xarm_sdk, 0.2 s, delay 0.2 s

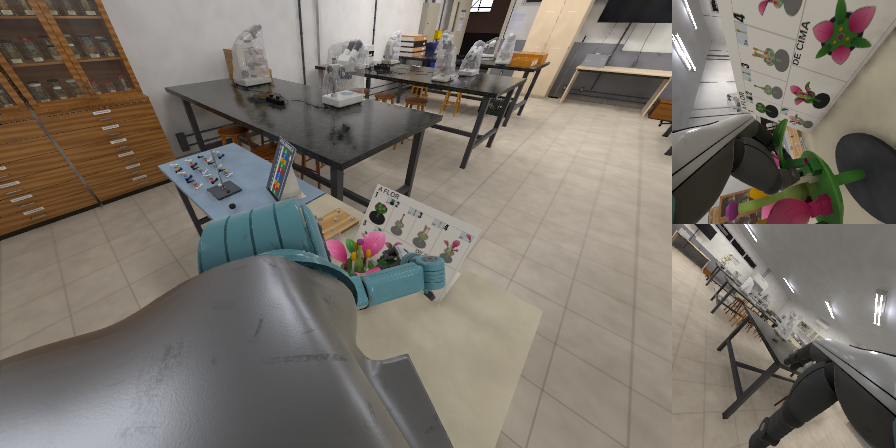R 442 -400 1146, 47 -9 -88, 87 -15 47, 96, tips 15 -12 123, 21 106 124, 4 106 125. L 329 560 938, -58 44 -69, -56 -83 -6, 4, tips 16 -34 124, 16 -60 125, 7 -45 62. Base. Head 74 40. Camera 46 82 1556, 21 74 -64, 96 -27 0
right.set_servo_cartesian([442.0, -399.8, 1145.9, 151.6, 0.5, 79.9])
right.set_gripper_position(850)
right.move_thumb(15.0, -12.0, 123.1)
right.move_index(21.2, 105.7, 124.2)
right.move_middle(4.0, 106.3, 125.3)
left.set_servo_cartesian([329.1, 560.0, 937.9, -175.1, 46.6, -30.3])
left.set_gripper_position(31)
left.move_thumb(15.8, -34.0, 124.1)
left.move_index(16.1, -60.1, 124.8)
left.move_middle(6.6, -45.0, 62.4)
base.move(0.0, 0.0, 0.0)
head.move(74.3, 39.9)

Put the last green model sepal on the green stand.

right.set_servo_cartesian([442.2, -399.8, 1145.9, 151.6, 0.4, 79.9])
right.move_index(21.2, 105.6, 124.3)
left.set_servo_cartesian([319.8, 563.8, 933.8, -175.1, 46.5, -29.0])
left.set_gripper_position(0)
left.move_thumb(16.8, -46.9, 120.1)
left.move_index(17.7, -49.3, 121.2)
